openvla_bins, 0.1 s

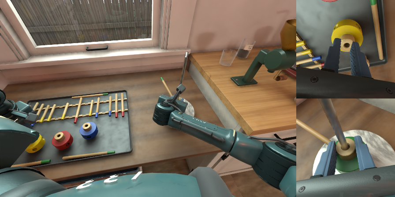R 136 4 633, 41 -22 88, 88 34 -33, 30. L -437 129 495, -13 67 73, -38 65 -66, 18. Base. Head 21 45. Camera 554, 0 -71 -71

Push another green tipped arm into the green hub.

128 128 128 128 128 128 46 115 137 119 128 113 113 41 128 128 128 128 128
